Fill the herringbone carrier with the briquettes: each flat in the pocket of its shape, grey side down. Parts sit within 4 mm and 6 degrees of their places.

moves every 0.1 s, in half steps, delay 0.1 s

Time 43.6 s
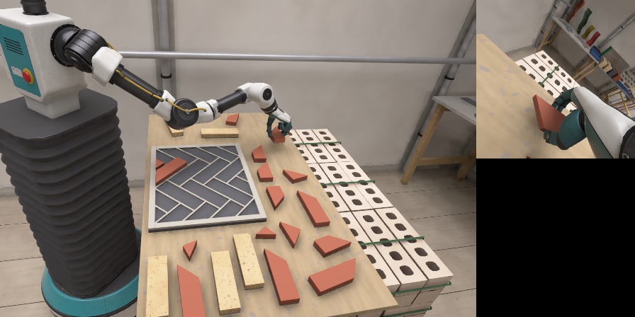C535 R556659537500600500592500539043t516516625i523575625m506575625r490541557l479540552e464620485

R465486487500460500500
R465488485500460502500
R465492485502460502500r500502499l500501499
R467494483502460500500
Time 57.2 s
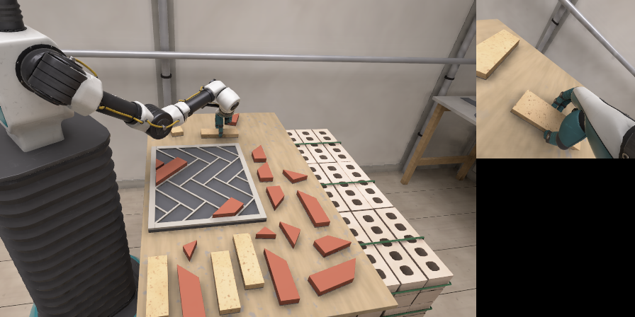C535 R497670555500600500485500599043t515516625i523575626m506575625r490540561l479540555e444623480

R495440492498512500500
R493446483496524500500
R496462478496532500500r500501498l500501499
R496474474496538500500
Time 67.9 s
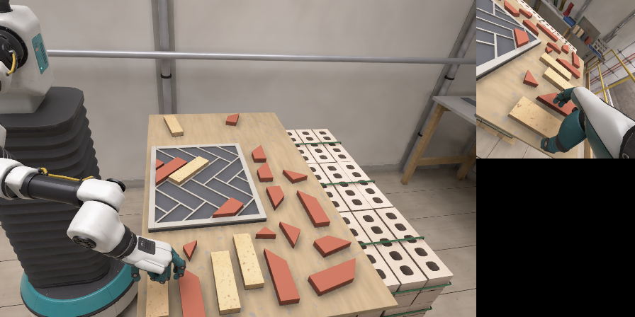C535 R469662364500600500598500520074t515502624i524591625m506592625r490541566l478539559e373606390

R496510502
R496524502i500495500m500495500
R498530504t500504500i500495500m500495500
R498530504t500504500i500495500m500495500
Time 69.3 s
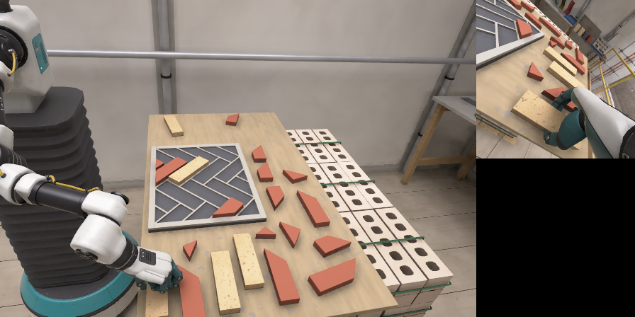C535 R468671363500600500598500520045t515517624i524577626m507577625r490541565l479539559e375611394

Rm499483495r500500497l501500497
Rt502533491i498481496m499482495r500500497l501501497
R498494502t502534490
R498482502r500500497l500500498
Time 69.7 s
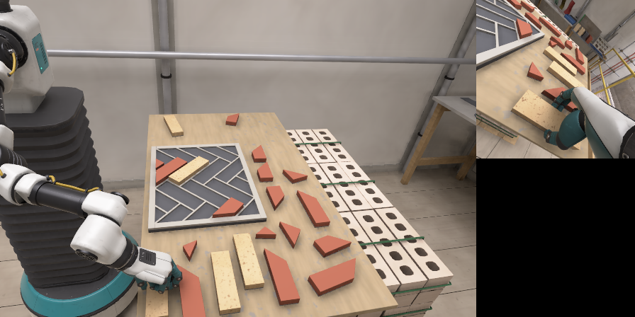C535 R469671363500600500598500520043t515517624i524576625m506576625r490540561l480539555e375611394

R498464504l500500498
R499444510498502498500r500501497
R502430524498504500500
R508438555500508502500r499501498l500501499
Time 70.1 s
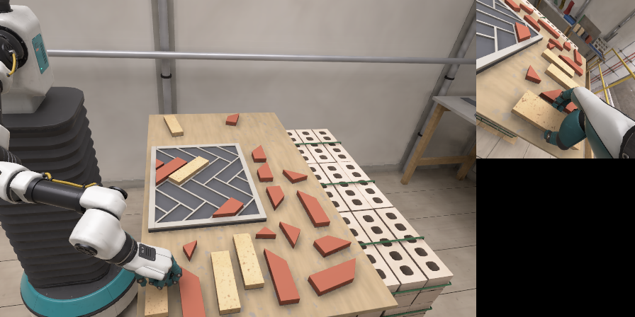C535 R469664364500600499598500519043t515517624i523575625m506575625r491541558l479540553e371606390

R514452583500514504500
R518474604500518506500
R522486608500520506500t503534490r500501499l500501499
R526494612502522504500
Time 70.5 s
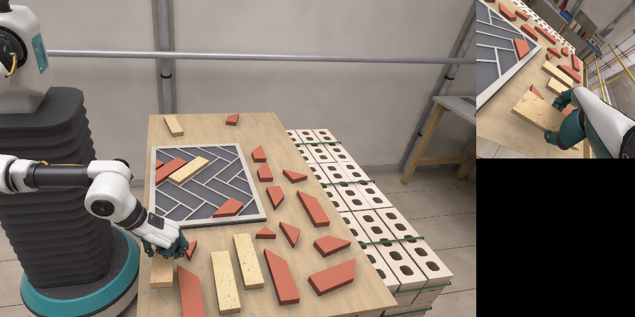C535 R472657382496600499600504509043t515517624i523575625m506576625r490541557l479541552e371611392

R526494612502522504500
R524494610500520506500
R524494612500520506500
R524494612500520506500
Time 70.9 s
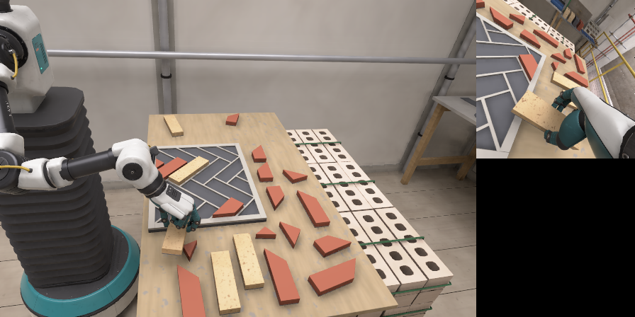C535 R477657405493600500599507493043t515517624i523575625m506575625r490542556l478541551e380628410

R524494610500520504500
R524494610502520504500
R522496610502520506500
R522496610502520506500
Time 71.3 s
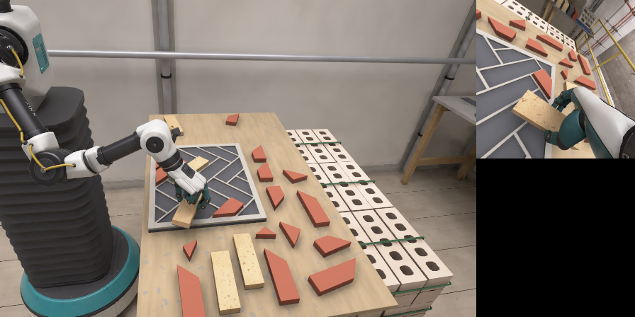C535 R483656428489599503597511478043t515517624i523575625m506575625r490542556l478541551e391637437

R522496610500520506500
R522494610500522506500
R522494610502522504500
R522496608502520504500
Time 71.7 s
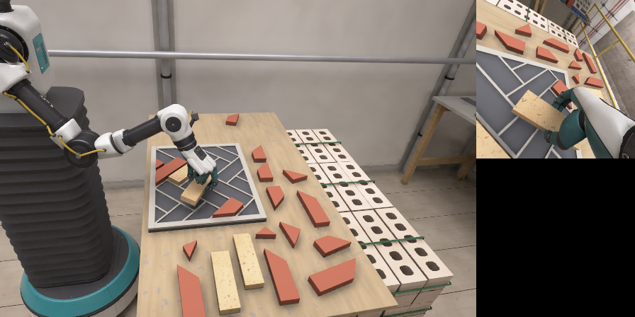C535 R487657448486599505593515465043t515517624i523575625m506575625r490542556l478541551e397636456

R522498606502520504500
R520500602502518504500
R519504594502518504500
R513504573502514502500
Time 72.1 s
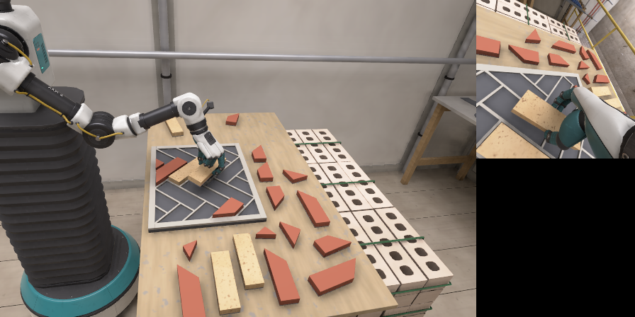C535 R492658473483598509585519451043t515517624i523575625m506575625r490542556l478541551e403628479

R508502551502508500500
R502500526502504500500
R499496508
hold
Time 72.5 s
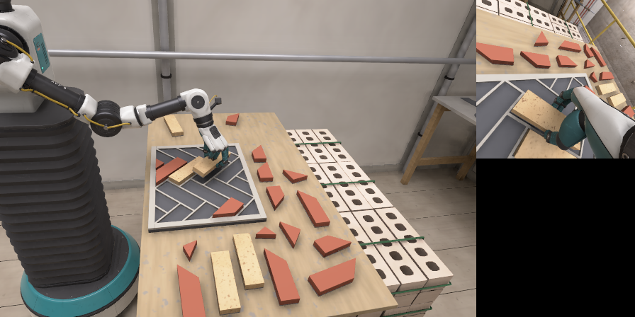C535 R494659482483598511582521446043t515517624i523575625m506575625r490542556l478541551e404625483

hold
R498502502
R498512502498502500500
R498520502
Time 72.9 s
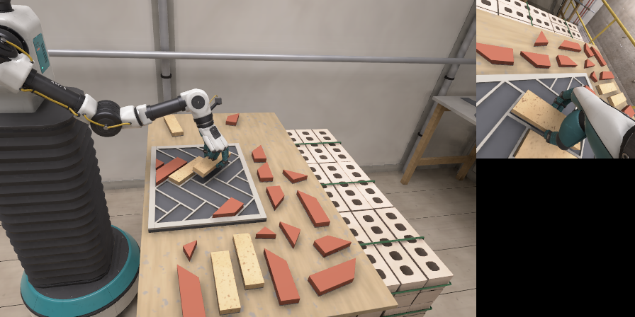C535 R494660482483598511582521446043t515517624i523575625m506575625r490542556l478541551e404625483

R500518502
R498518502
R498514500
R498508500
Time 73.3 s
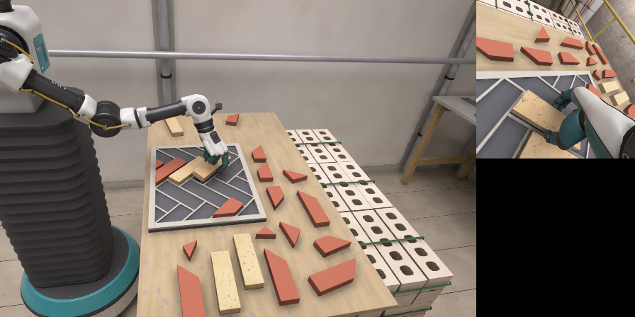C535 R494665482483598511581520446043t515517624i523575625m506575625r490542556l478541551e403626483

R500502500
hold
hold
hold
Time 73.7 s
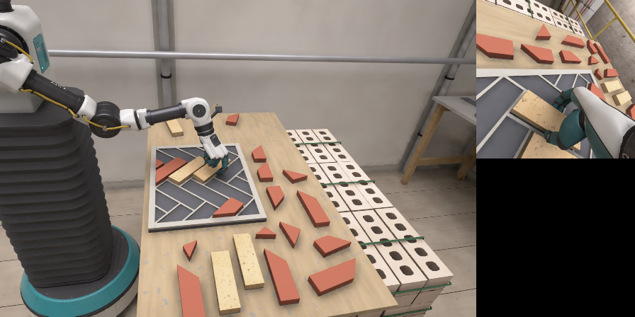C535 R495667482483598511581520446043t515517624i523575625m506575625r490542556l478541551e403626483

R498496502498500500500t501518497i499491499m500491498
R498492502t501500500i500499500m500499500
R498482502t500498500i500502500m500502500
R498470502500500498500t500496500i500504500m500504500
R503460512496500494500t500491500i500510500m500510500r500499502l500499501
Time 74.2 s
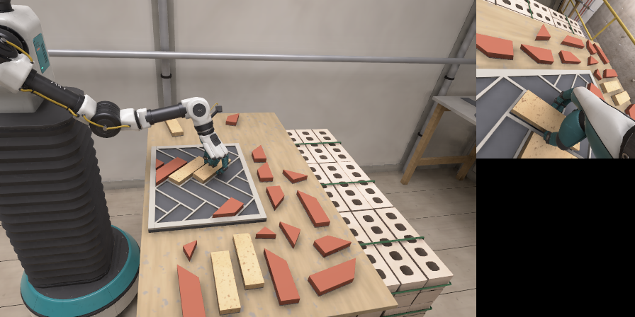C535 R495665482483598510581520445047t515515625i523577625m506577625r490542556l478541551e404626483

R508462523493500489500t500486500i500514500m500514500r500499504l501497503
R518474533489498485500t500490500l500498505
R521490538487498481500r500499506
R517500535489498483500l500500502
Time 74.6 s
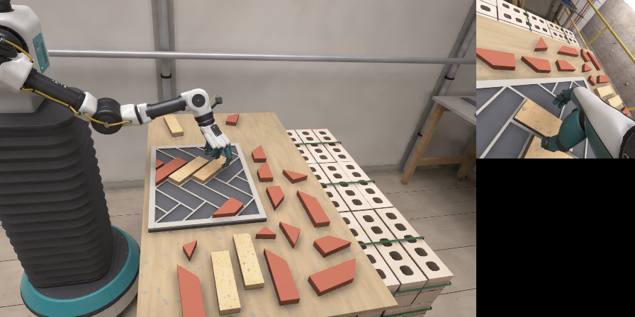C535 R498659487492600504583509445073t515502625i524591626m506591626r490541560l478539555e403624488

R512506525493498487500r500499505l501500502
R505504512497500492500t500501500r500500502
Rr500500502l501500502
R498496502l500500502
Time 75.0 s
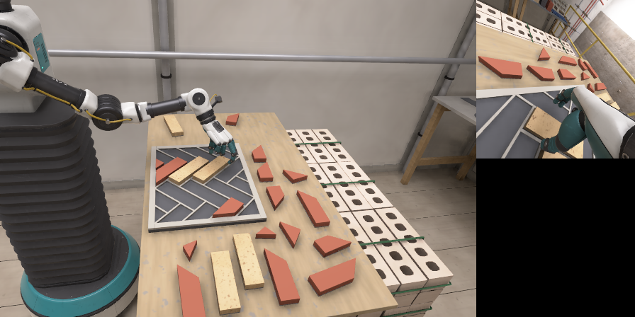C535 R501660491500600500584500445074t515502625i524591625m506591625r490540565l479539557e402624490

hold
B500500501
Rl500500501 B504502508
B510507522
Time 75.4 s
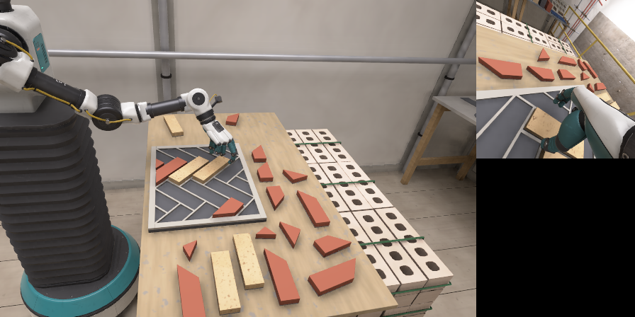C535 R502660492500600500584500446074t515502625i523591625m506591625r490540566l479539559e403624491

B517512539
B524516553
B529520563
B531522569
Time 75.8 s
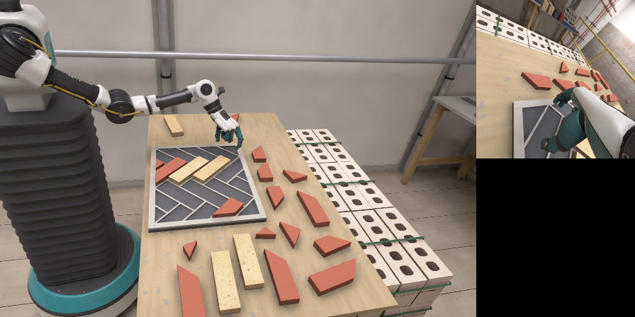C535 R509660525500600500591500459074t515502625i523591625m506591625r490540566l478539560e412623510

B531522571
B530521569
B527520563
B523516553
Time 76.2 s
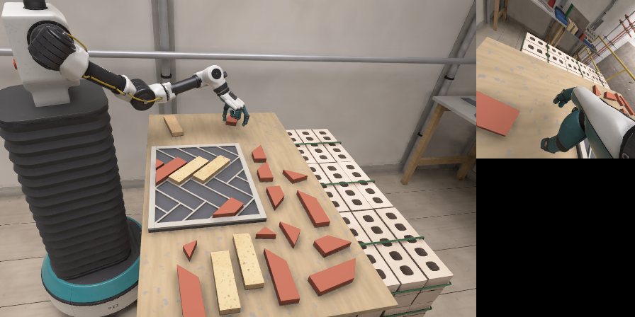C535 R512660572500600500597500478074t515502625i523591625m506591625r490540566l478539560e419624537

B518512540
B511507524
hold
hold
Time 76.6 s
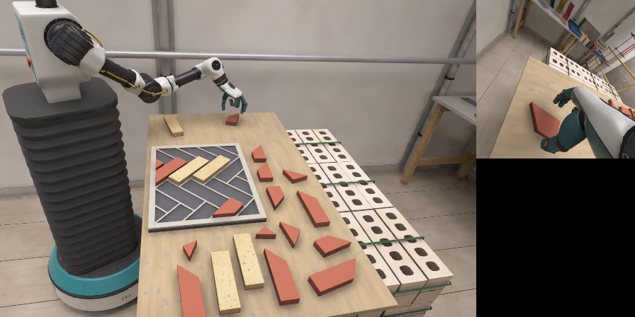C535 R510660592500600499599500486074t515502625i523591625m506591625r490540566l478539560e420624548

hold
R498498500
hold
hold
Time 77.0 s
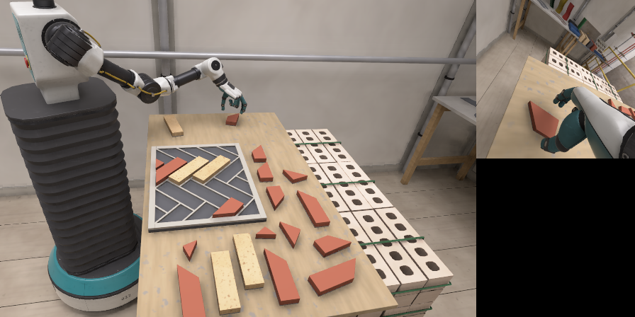C535 R510660590500600500599500485074t515502625i523591625m506591625r490540566l478539560e421624548

hold
hold
hold
hold
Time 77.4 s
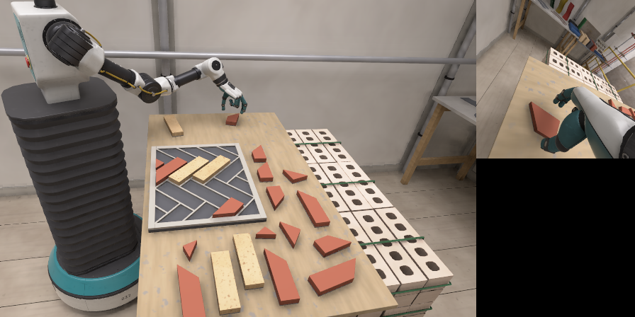C535 R510660590500600500599500485074t515502625i523591625m506591625r490540566l478539560e421624548

R498514498t500502500i500497500m500497500
R498530496t500504500i500496500m500495500
R498540496i500495500
R498536496t500504500i500495500m500495500
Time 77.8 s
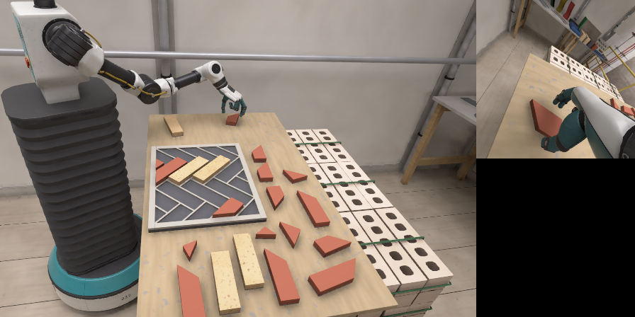C535 R510666590500600500599500485067t515505625i523587625m506587625r490540566l478539560e420625547

R498528498t500504500i500495500m500495500
R498516500i500495500m500495500
R496506500t500504500i500495500m500495500
Rt500504500i500495500m500495500
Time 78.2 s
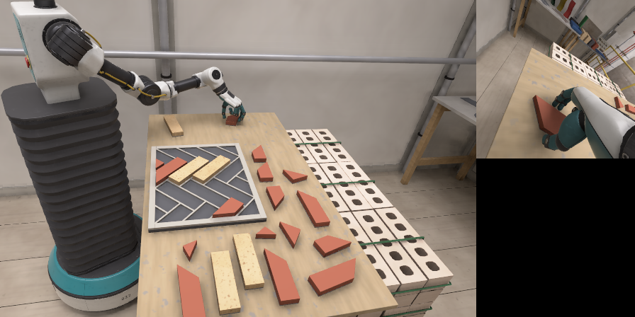C535 R510671589500600500599500485057t515509625i523581625m506581626r490540566l478539560e420626546

Rt500504500i500495500m500495500
Rt500504500i500495500m501495500
Rt500504500i500501500m501500500
Rt500504500
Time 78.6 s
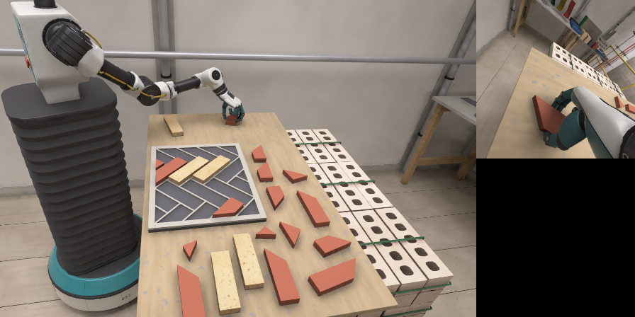C535 R510671589500600500599500485049t515514625i523578626m507577626r490540566l478539560e420626546

Rt500506499i500496499m500496499r500500499
Rt501519497i499488498m499489497r500500497l501501498
Rt502530493i499482497m499483495
Rt503533491i499483497m499483495r500500497l501500497
R498492500t503535490i499482496m499482494r500500497l500500497
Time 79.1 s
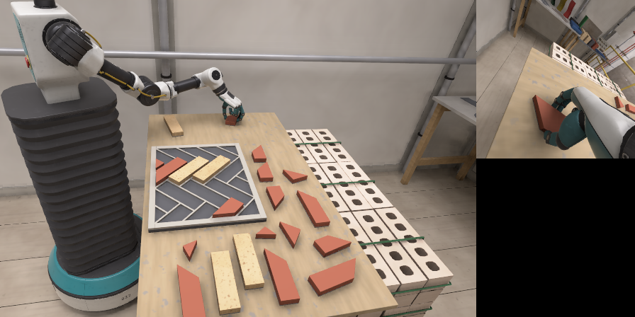C535 R510671589500600500599500485044t515516624i524575625m506575625r490540563l479540557e420626546

R498480500i498482496r500500497
R496462502r500500497l500500498
R492444503500498502500r500500497l500501498
R486432503502492506500
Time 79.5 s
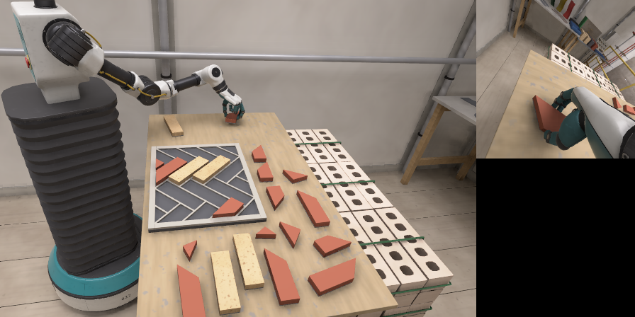C535 R510667589500600500599500486043t515516624i523575625m506575625r490540560l479540555e420626546

R473440506501480512500r500501498l500501498
R461460509501472516500
R455480511501470518500
R459492511499470518500r499501498l500501498
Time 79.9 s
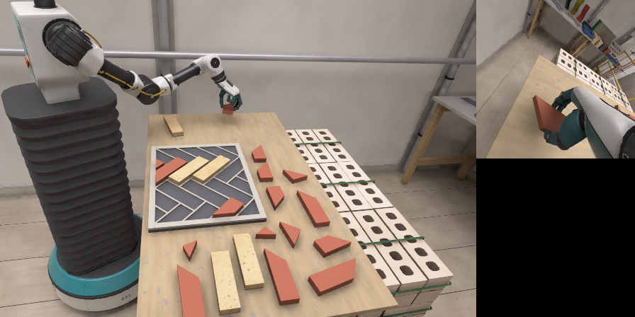C535 R503656591489599500599511503043t515517624i523575625m506575625r490541558l478541553e419626548

R467498510499476516500
R477500506499484512500
R486498503m500483495r500502499
hold
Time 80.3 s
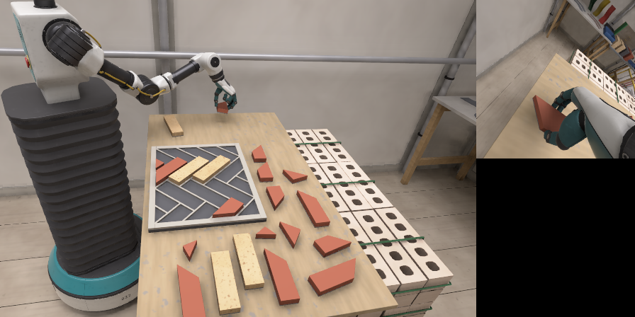C535 R498657592481598497597520516043t515517624i523575625m506575625r490542556l478542551e419626548

R496496500500500500500
hold
hold
B499499501
B496497503
